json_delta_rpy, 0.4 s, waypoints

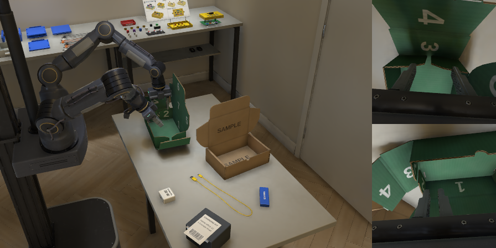R 519 -102 120, 57 -1 -82, 2 100 0, 14. L 573 100 80, 1 0 -100, 100 -2 1, 65. Base. Camera 193 -1553 1085, 25 80 -55, 95 -31 -2

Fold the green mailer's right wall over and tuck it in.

{"right": {"position": {"x": 26.0, "y": -113.7, "z": 10.0}, "rotation": {"roll": 0.2, "pitch": 14.0, "yaw": -0.1}}, "left": {"position": {"x": -3.8, "y": -0.5, "z": -10.0}, "rotation": {"roll": -0.1, "pitch": 0.9, "yaw": -0.4}, "grip": 0.60}, "base": {"forward": 0.1, "left": 0.1, "turn_left": 0.0}}
